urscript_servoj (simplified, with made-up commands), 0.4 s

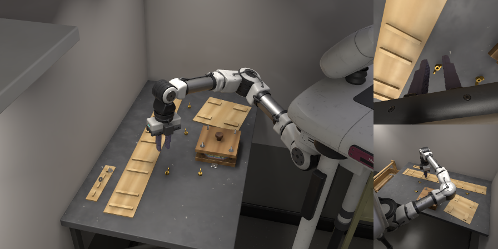R joints 15 102 -76 100 104 -98 100, 638 303 86, 0 6 -100, -21 -98 -6, 23. Torso joints 518. Base. Camera -222 960 987, 60 -53 -60, -66 -75 1
servoj([0.2686, 1.7789, -1.3324, 1.7457, 1.8204, -1.7025, 1.7409])
rq_move(202)
set_torso([0.518])
set_base([0.000, 0.000, 0.0000])

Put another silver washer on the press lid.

servoj([-0.0671, 1.7590, -1.4312, 1.2878, 1.7287, -1.7335, 1.1057])
